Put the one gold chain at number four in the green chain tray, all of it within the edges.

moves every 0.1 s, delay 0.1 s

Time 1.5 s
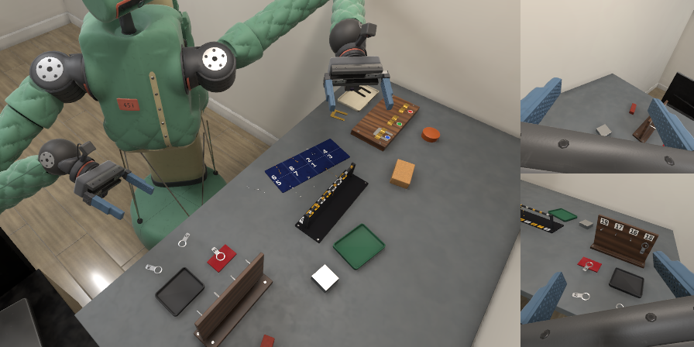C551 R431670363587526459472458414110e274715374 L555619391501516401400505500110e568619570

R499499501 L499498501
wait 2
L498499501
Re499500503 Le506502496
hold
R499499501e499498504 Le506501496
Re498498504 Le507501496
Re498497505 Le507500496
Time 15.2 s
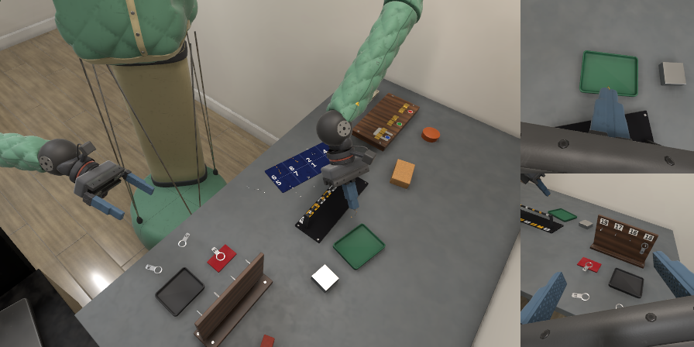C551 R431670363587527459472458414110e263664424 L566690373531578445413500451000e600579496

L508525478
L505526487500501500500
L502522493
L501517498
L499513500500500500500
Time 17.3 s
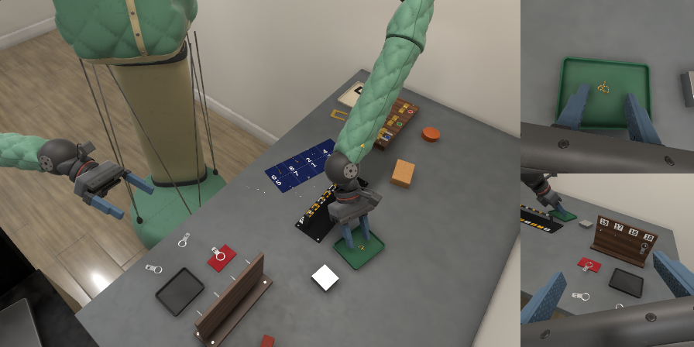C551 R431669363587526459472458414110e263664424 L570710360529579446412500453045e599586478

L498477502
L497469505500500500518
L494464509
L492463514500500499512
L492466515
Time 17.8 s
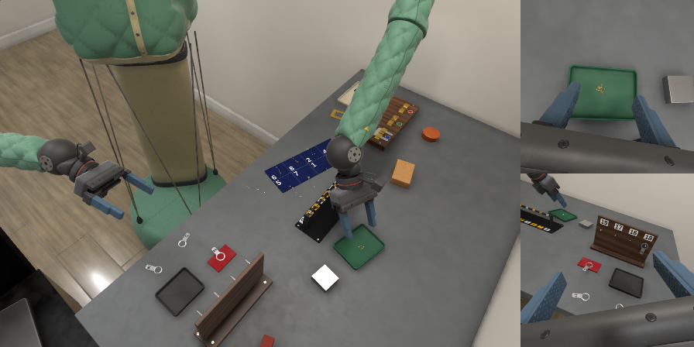C551 R431669363587526459472458414110e263664424 L569696363529579446412500453077e600582485

L492472513500500500504
L493480509
L496486506
L497492504
hold
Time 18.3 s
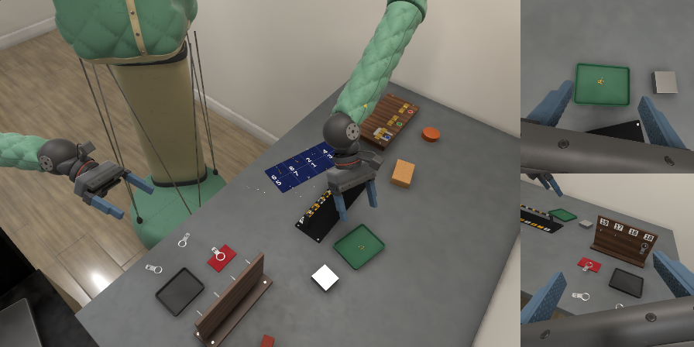C551 R431669363587526459472458414110e263664424 L566685368529579446412500453083e600579495

hold
L499498501
hold
hold
hold
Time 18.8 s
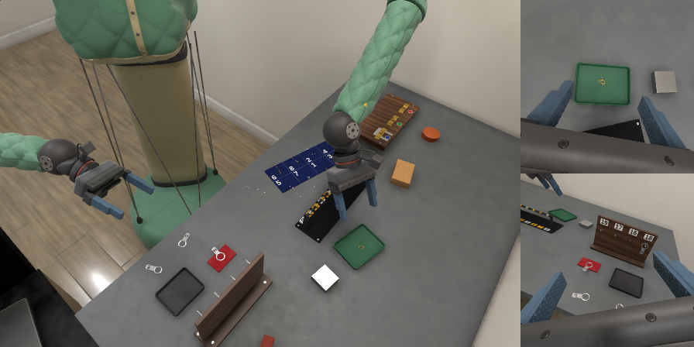C551 R431669363587526459472458414110e263664424 L566685368529579446412500453083e600578496

hold
hold
hold
hold
hold
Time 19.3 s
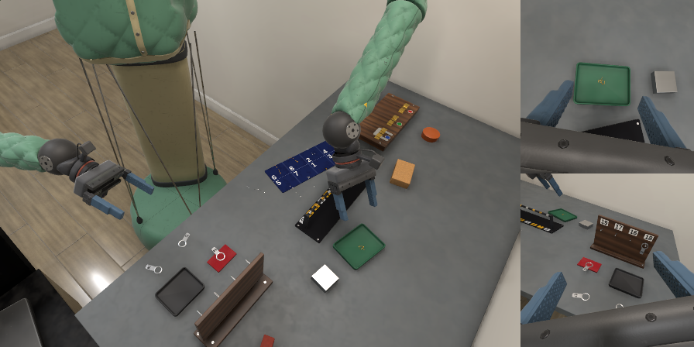C551 R431669363587526459472458414110e263664424 L566685368529579446412500453083e600578496

done
